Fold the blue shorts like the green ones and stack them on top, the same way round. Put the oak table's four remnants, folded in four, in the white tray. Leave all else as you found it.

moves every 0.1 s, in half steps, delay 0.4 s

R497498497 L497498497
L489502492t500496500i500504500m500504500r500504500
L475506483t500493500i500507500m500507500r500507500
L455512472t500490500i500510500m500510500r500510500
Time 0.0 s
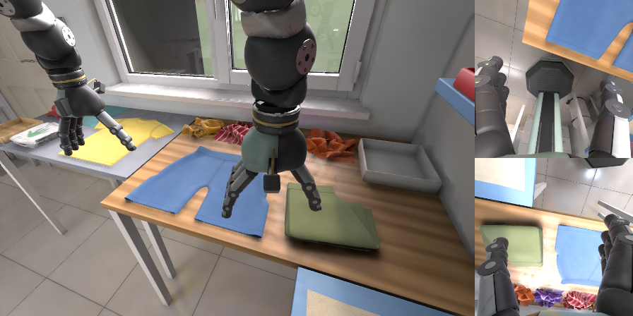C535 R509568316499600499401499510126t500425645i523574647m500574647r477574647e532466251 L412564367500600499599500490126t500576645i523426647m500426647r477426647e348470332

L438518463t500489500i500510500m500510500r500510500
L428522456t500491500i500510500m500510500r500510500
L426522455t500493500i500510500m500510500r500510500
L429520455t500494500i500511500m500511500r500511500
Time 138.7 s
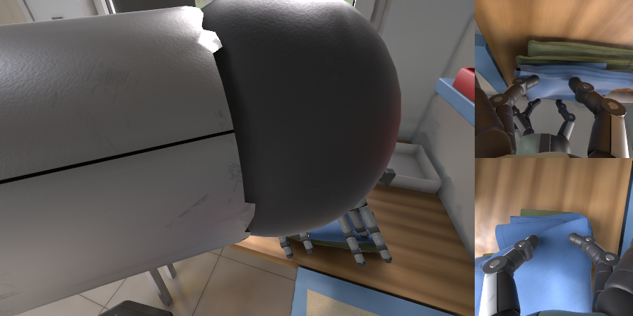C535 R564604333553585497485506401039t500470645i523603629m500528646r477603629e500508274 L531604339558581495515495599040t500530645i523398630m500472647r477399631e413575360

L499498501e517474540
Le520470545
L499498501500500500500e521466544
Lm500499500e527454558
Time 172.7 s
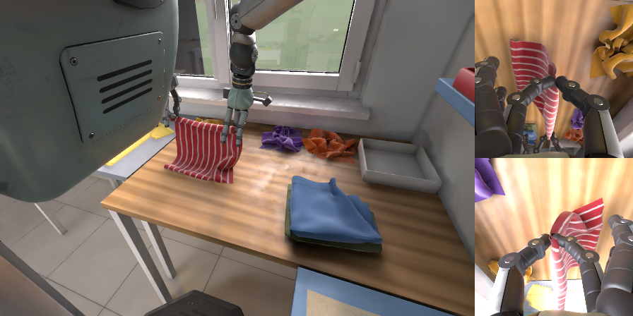C535 R497583413491599504463500407000t500489646i523577645m500505648r477589640e551474364 L440575436510599496537500593000t500511645i523422645m500495647r477423645e370469417

R514504531 L514502531e531500506
R514516531 L513510533e533510507
R511524531 L511518531e533514507
R510526527 L511520525
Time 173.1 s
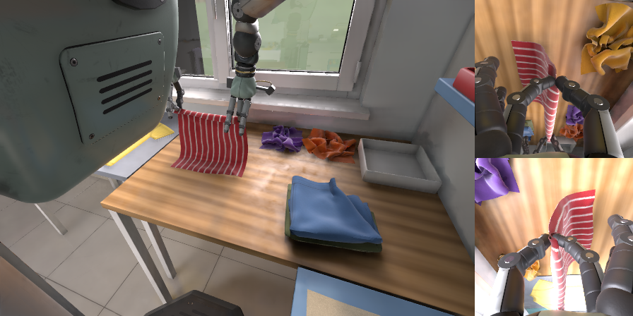C535 R500577420490599504463500407000t500489646i523577645m500505648r477589640e549470365 L442571443510599496537501593000t500511645i523422645m500495647r477423645e374467418

R509522517 L509516517503498500500
R507510507 L504506507
hold
R499498496
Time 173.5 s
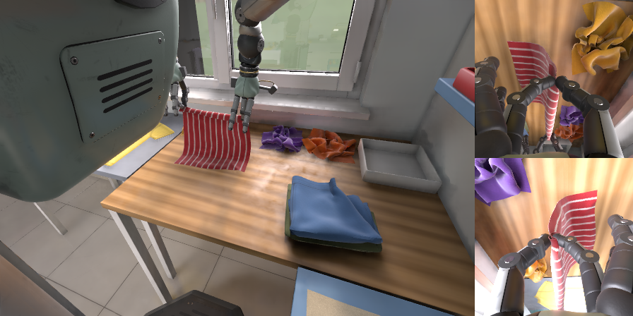C535 R503580427491599504463500407000t500489646i523577645m500505648r477589640e545473367 L445573450510599495537501593000t500511645i523422645m500495647r477423645e380468419

hold
hold
hold
L501500499
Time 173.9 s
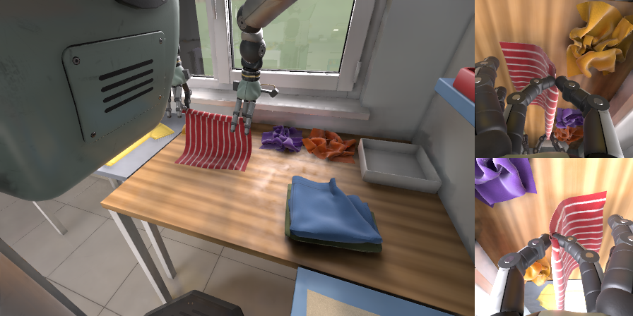C535 R505584430491599504463500407000t500489646i523577645m500505648r477589640e543475369 L446575453510599496536500593000t500511645i523422645m500495647r477423645e382469419

hold
hold
hold
R501506499 L501506493
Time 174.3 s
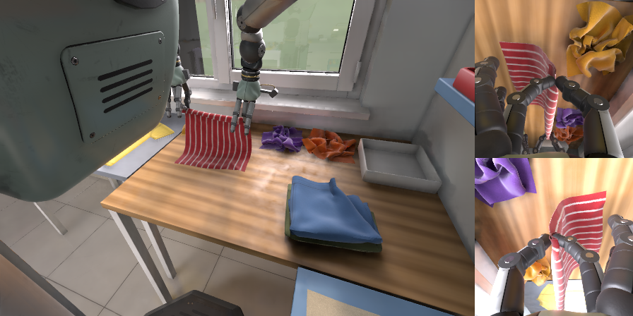C535 R504584430491599504463500407000t500489646i523577645m500505648r477589640e543475369 L446575453510599497536500593000t500511645i523422645m500495647r477423645e382469419

R503516497 L500516486
R504526496 L500526480
R504532496 L499534476
R504534496 L499538470
R506532494 L497536469
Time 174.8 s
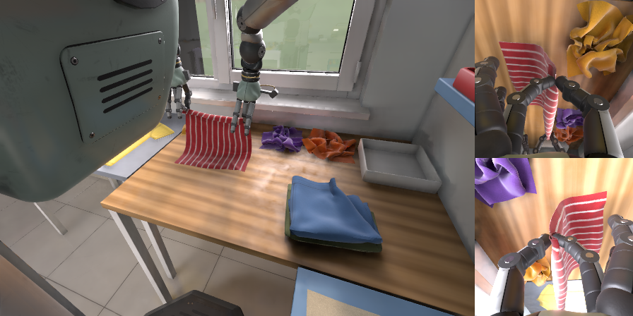C535 R505585430491599504463500407000t500489646i523577645m500505648r477589640e543475369 L447577452510599497536500593000t500511645i523422645m500495647r477423645e383470419

R506528494500498500500 L496532467
R503528492500496500500 L494532466500498500500
R500526486501494499500 L494530466500494500500
R499522482501494499500 L491530466500494500500
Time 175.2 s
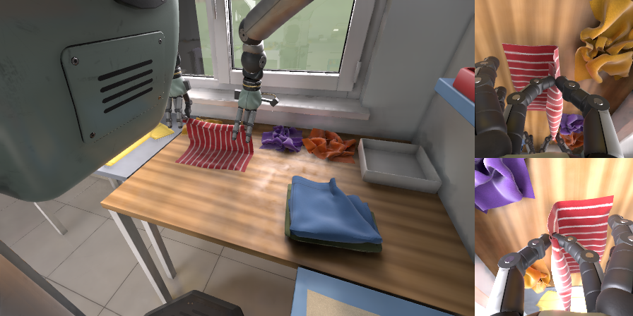C535 R505592430491599504463500407000t500489646i523577645m500505648r477589640e542480369 L446584448510599497536500593000t500511645i523422645m500495647r477423645e382474420

R497522477500496500500 L491528463500496500500
R496522476500496500500 L491530463500496500500
R494522477500496500500 L493530465500494500500
R496522479501496501500 L491532466
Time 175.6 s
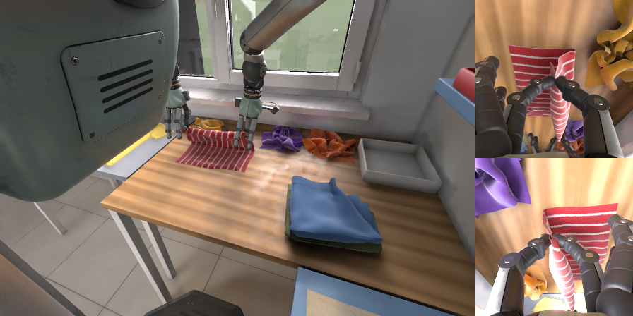C535 R506598428491600504466500406000t500489646i523577645m500505648r477589640e542484369 L445592441510599497534500594000t500511645i523422645m500495647r477423645e380478420

R496522479 L491532469500498500500
R496520479500498500500 L493532467e503518500
R496520479 L493534467e501520499
R494520480 L493532470e501520499
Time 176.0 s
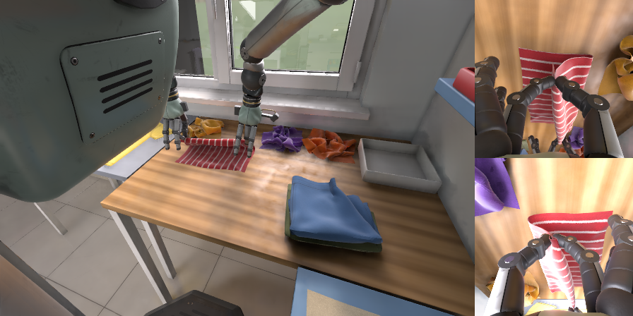C535 R505603423491600503469500405000t500489646i523577645m500505648r477589640e543486368 L443598433510599497531500595000t500511645i523422645m500495647r477423645e377482419

R494514483 L493526476e501516499
R497510486 L496518482
R499504493 L499508490
hold
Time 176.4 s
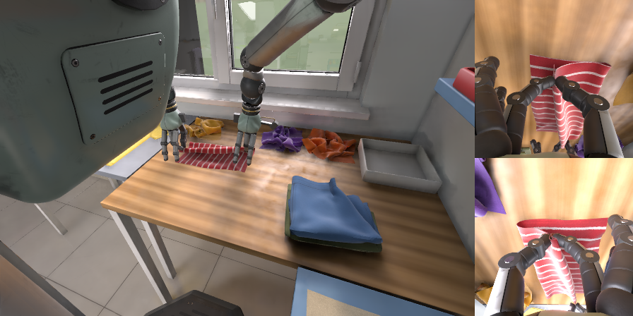C535 R504608419491600503470500405000t500489646i523577645m500505648r477589640e544489367 L442606427510599497530500595000t500511645i523422645m500495647r477423645e377487419

hold
hold
R500492492 L499496496
R497486483 L497492494
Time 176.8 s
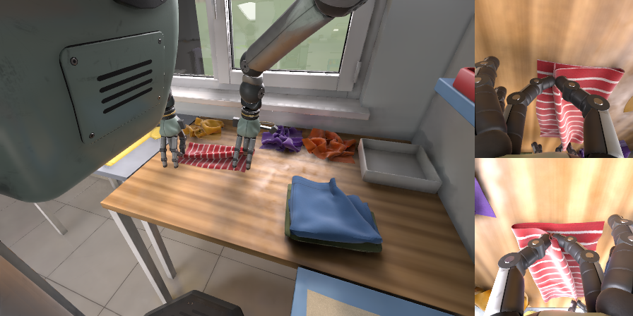C535 R503610417491599503470500405000t500489646i523577645m500505648r477589640e545491367 L441610424510599497530500595000t500511645i523422645m500495647r477423645e377489419

R494484475 L496488490
R494484469 L494488489
R494488466 L496492487
R493496467 L496496487
R493504467 L494500486
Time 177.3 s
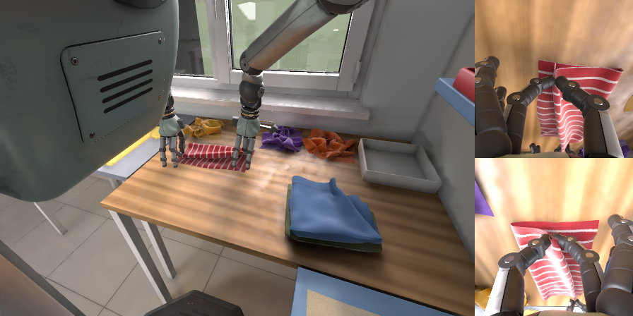C535 R502609415490599503470500405000t500489646i523577645m500505648r477589640e546490366 L440609424510599497530500595000t500511645i523422645m500495647r477423645e376489419

R493508467e501502499 L494504486
R494510475 L494508489
R496510484 L499510493
R499514493 L500510497
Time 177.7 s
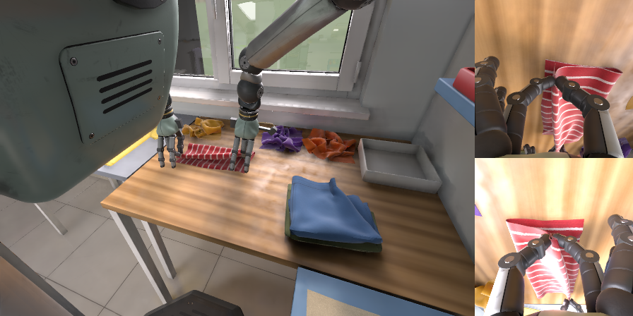C535 R501607409490599504470501405000t500489646i523577645m500505648r477589640e550488364 L439608421510599497530500595000t500511645i523422645m500495647r477423645e374488418

R503514500 L503508503
R503516506 L503510508
R504516510 L504512510
R504512510 L504510510
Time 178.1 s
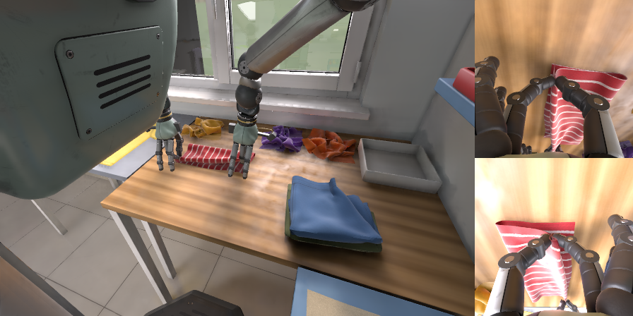C535 R499609404490599503470500405000t500489646i523577645m500505648r477589640e550489364 L439610419510599497530500595000t500511645i523422645m500495647r477423645e374489418

R504510510 L504508507
L504502504
hold
hold
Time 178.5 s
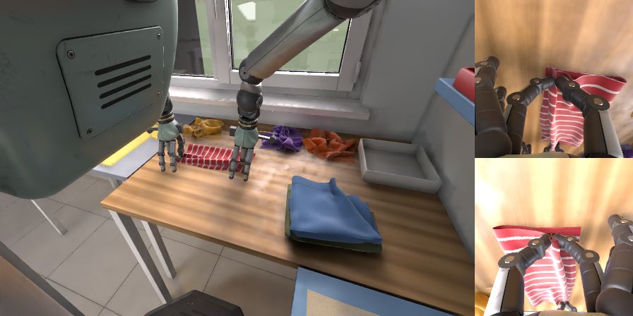C535 R500613406490599503470500405000t500489646i523577645m500505648r477589640e549492364 L439612421510599497530500595000t500511645i523422645m500495647r477423645e376491418

hold
hold
hold
hold
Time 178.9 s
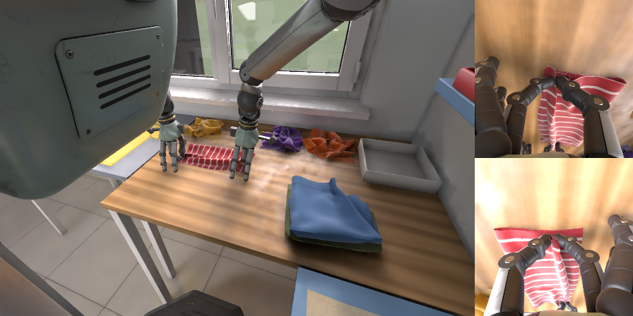C535 R500614407490599503470500405000t500489646i523577645m500505648r477589640e548493364 L440613422510599497530500595000t500511645i523422645m500495647r477423645e377491418

hold
Rt500530481i500502499m500457466 Lt500471482i500499499m500541469r500498499
R500502494t500515491i500510495m500476483r500505496 Lt500482490i500491495m500526483r500490495
R499502493t500492498i500519490m500508497r500509493 L500500500t500498497i500480488m500502496r500483490
R499500493t500481499i500518489m500524499 Lt500507500m500489500r500482488
R499500493t500477501i500513491m500527500r500510492 Lt500508500i500487491m500488500r500487491
R499498493t500479501i500504496m500521501r500507494 Lt500508501i500491493m500489501r500491493
R499498493t500485500i500505496 Lt500504500m500495500r500494495
R499498493t500490499i500505495m500506500 L500498500m500499500r500496497
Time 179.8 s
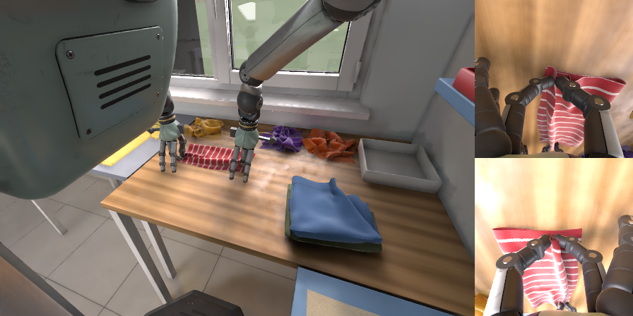C535 R500614407490599503470500405002t500487644i523592638m500507645r477594636e548493364 L440613423510599497530500595000t500511644i523409638m500493646r477411639e377492418

R499500493t500499500
R499500493t500507499i500501499m500492499r500499501 Lt500499500
R499500493t500519497i500499500m500475494r500495505 L501496499t500496499i500501501m500505498r500502501
R499498493t500528492i500497502m500461485r500494505 Lt500492497i500505504m500511496r500504504
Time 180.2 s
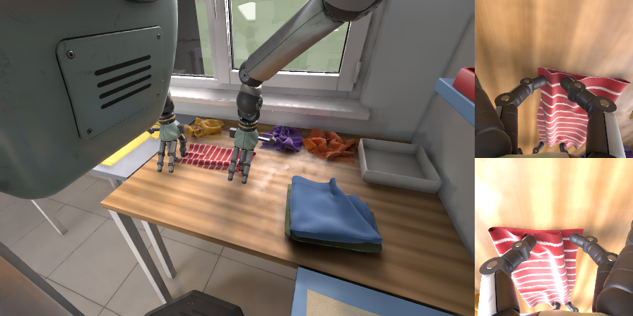C535 R500614406490599503470500405048t500465645i523600632m500530646r477602630e549493364 L440613423510599497530500595018t500518645i523398629m500483646r477399630e377492418

R499498493t500527491i500495504m500466484r500494505 Lt500501501i500501500m500500501r500499499
R497498494t500491503i500508493m500520506r500504497 Lt500503501i500499499m500496502
R497498494t500482505m500532511 L500500500
R497498494t500480505i500509492m500534509
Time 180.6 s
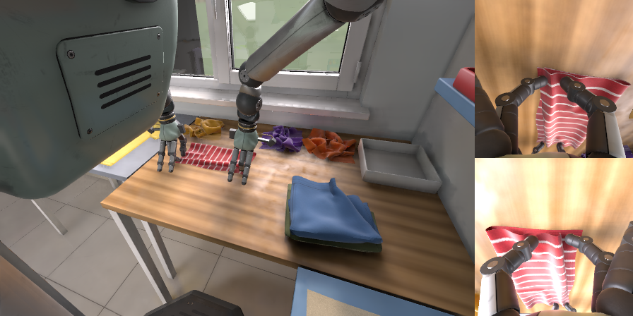C535 R500615405490599503470500405026t500473643i523598634m500517643r477600632e549493364 L440613423510599497530500595014t500517644i523398629m500485645r477399630e377491418

Rt500491502m500513502
R500500497t500496501
Ri500502498
hold
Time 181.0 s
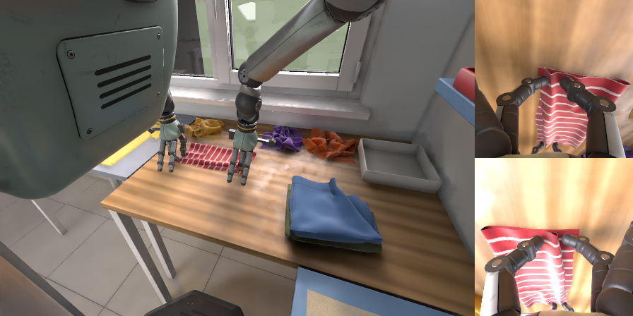C535 R499614404490599503470500405033t500474644i523600631m500524646r477601630e549493364 L440613423510599497530500595016t500518645i523398629m500484646r477398629e377491418

hold
R501500499t500495500m500506501
R503500503t500490500m500510501
R503500506t500485499m500515500
R503500503t500484499m500519499
R501500501t500490500m500519499
R501500504t500496500m500515499
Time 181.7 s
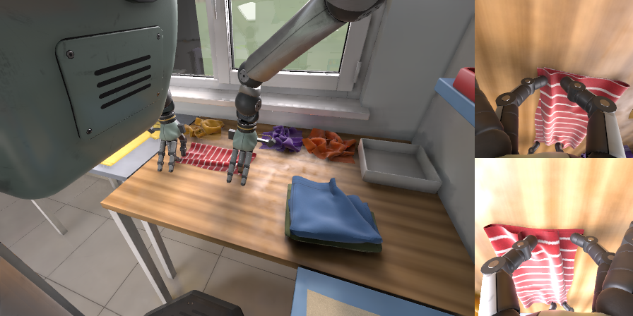C535 R499614403490599503470500405046t500467645i523600632m500531646r477602630e549493364 L440613423510599497530500595017t500518645i523398629m500484646r477397629e377492418

R501500504
R501500504t500502500m500502500
R501498504t500509500i500501499m500484501r500498502
R503498506t500517499i500499501m500469499r500495504
